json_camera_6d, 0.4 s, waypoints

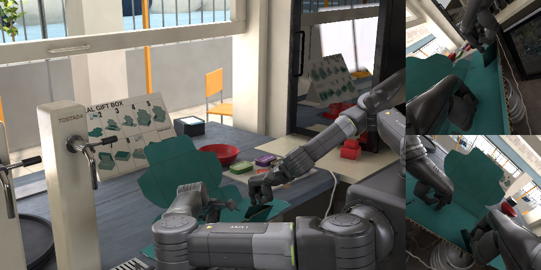R 164 219 1463, -11 91 39, -69 -35 63, 0, tips 21 44 80, 17 50 125, 6 43 74, -10 40 66, -23 39 60. L 35 284 1430, 8 87 48, -32 48 -82, 0, tips 21 -44 80, 17 -48 125, 6 -43 75, -10 -40 66, -22 -39 60. Base. Camera 729, -2 -95 -31
{"right": {"position": [0.164, 0.219, 1.463], "rotation": [-0.715, 0.200, -0.670, -0.690, -0.354, 0.631], "gripper": 0.000, "thumb": [0.021, 0.044, 0.080], "index": [0.017, 0.050, 0.125], "middle": [0.006, 0.043, 0.074], "ring": [-0.010, 0.040, 0.066], "little": [-0.023, 0.039, 0.060]}, "left": {"position": [0.035, 0.284, 1.430], "rotation": [0.945, 0.090, -0.313, -0.317, 0.479, -0.819], "gripper": 0.000, "thumb": [0.021, -0.044, 0.080], "index": [0.017, -0.048, 0.125], "middle": [0.006, -0.043, 0.075], "ring": [-0.010, -0.040, 0.066], "little": [-0.022, -0.039, 0.060]}, "base": [0.000, 0.000, 0.000]}

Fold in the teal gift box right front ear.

{"right": {"position": [0.164, 0.218, 1.467], "rotation": [-0.713, 0.191, -0.674, -0.691, -0.357, 0.629], "gripper": 0.000, "thumb": [0.021, 0.044, 0.080], "index": [0.017, 0.049, 0.125], "middle": [0.006, 0.043, 0.074], "ring": [-0.010, 0.040, 0.066], "little": [-0.023, 0.039, 0.060]}, "left": {"position": [0.035, 0.301, 1.431], "rotation": [0.942, 0.087, -0.324, -0.327, 0.455, -0.829], "gripper": 0.000, "thumb": [0.022, -0.044, 0.080], "index": [0.017, -0.047, 0.124], "middle": [0.006, -0.044, 0.075], "ring": [-0.010, -0.040, 0.066], "little": [-0.022, -0.038, 0.059]}, "base": [0.000, 0.000, 0.000]}
